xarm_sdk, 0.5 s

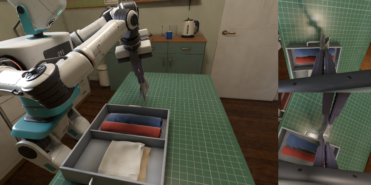R 515 -44 224, 12 29 -95, 98 10 16, 4. L 503 36 244, 17 -18 -97, 98 10 15, 4. Base. Camera 586 -645 508, -12 86 -50, 99 11 -5
right.set_servo_cartesian([514.8, -43.8, 223.7, 170.7, -16.0, 98.2])
right.set_gripper_position(24)
left.set_servo_cartesian([502.8, 35.5, 244.3, 171.0, 11.4, 93.9])
left.set_gripper_position(26)
base.move(0.0, 0.0, 0.0)

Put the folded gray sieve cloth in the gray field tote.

right.set_servo_cartesian([569.0, -121.3, 224.3, 167.1, -15.6, 104.4])
right.set_gripper_position(28)
left.set_servo_cartesian([548.4, -43.5, 244.7, 167.0, 11.4, 98.5])
left.set_gripper_position(32)
